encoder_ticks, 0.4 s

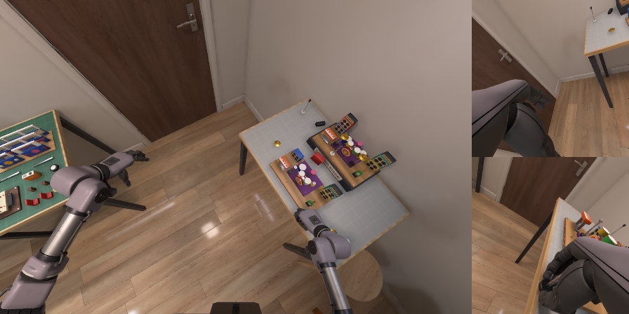R joints -36 14 109 27 -37 -25, 244 -298 821, 0 0 -100, 94 34 0, 16, tips 15 31 124, 22 63 125, 5 61 125, -11 40 62, -27 38 56. L joints -15 50 120 47 -58 1, 420 393 1031, 0 0 -100, -93 37 0, 96, tips 15 12 123, 26 -105 124, 5 -106 125, -16 -106 122, -40 -102 103. Torso joints 780. Base. Head 0 69. Camera 216 0 1707, 36 0 -93, 0 -100 0
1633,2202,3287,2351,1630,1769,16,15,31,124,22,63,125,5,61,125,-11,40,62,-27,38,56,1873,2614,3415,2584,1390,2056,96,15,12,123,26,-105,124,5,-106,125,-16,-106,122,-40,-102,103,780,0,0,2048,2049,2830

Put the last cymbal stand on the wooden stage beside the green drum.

1583,2242,3446,2262,1547,1934,2,16,45,120,21,56,123,5,53,122,-11,41,57,-27,39,53,1873,2616,3414,2585,1391,2057,96,15,12,123,26,-105,124,5,-106,125,-16,-106,122,-40,-102,103,780,0,0,2048,2050,2830
